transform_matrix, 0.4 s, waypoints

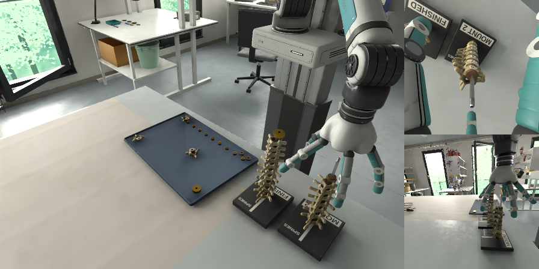R 488 527 202, 0 0 -100, 26 97 0, 158, tips 0 -90 146, 113 -36 129, 53 72 146, -53 72 147, -113 -37 129. Base. Camera 974 721 626, -45 -68 -59, -83 56 -2
matrix: -0.966 0.257 0.004 0.488 0.257 0.966 -0.002 0.527 -0.004 -0.001 -1.000 0.202; gripper: 0.158; thumb: 0.000 -0.090 0.146; index: 0.113 -0.036 0.129; middle: 0.053 0.072 0.146; ring: -0.053 0.072 0.147; little: -0.113 -0.037 0.129
base: 0.000 0.000 0.000

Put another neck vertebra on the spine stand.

matrix: -0.966 0.257 0.005 0.488 0.257 0.966 -0.001 0.525 -0.005 0.000 -1.000 0.257; gripper: 0.136; thumb: 0.000 -0.073 0.147; middle: 0.044 0.061 0.147; ring: -0.045 0.061 0.147; little: -0.112 -0.037 0.129
